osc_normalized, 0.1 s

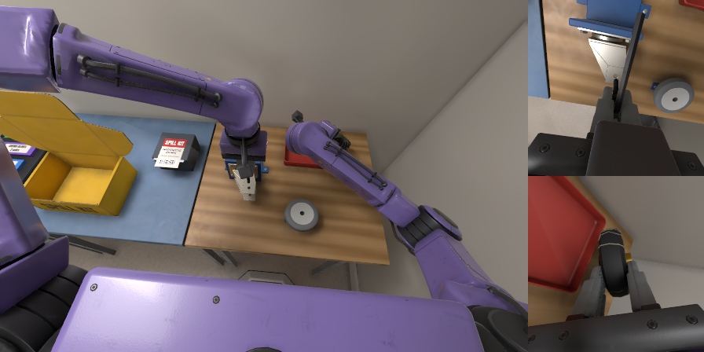R 578 -174 117, 57 -53 -63, 47 -43 77, 31. L 400 73 190, -1 1 -100, 0 -100 -1, 12. Base. Head 5 60. Camera 117 5 658, 49 4 -87, 9 -100 0

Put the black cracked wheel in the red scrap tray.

[0.025, 0.079, 0.002, 0.022, 0.018, -0.007, 0.57, 0.000, 0.000, 0.000, 0.000, 0.000, 0.000, 1.00, 0.000, 0.000, 0.000, 0.000, 0.000]
